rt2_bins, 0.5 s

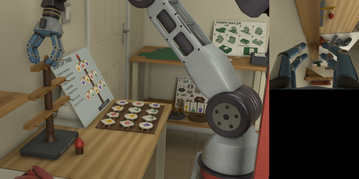R 928 -104 331, 2 41 -91, -100 2 -1, 42, tips 18 -30 147, 18 29 147, -18 27 146, -18 -27 146. Base. Camera 315 976 614, 25 -92 -30, -96 -27 2

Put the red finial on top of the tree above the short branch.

0 128 112 144 126 124 128 162 128 126 128 128 130 128 128 131 129 128 126 129 128 128 128
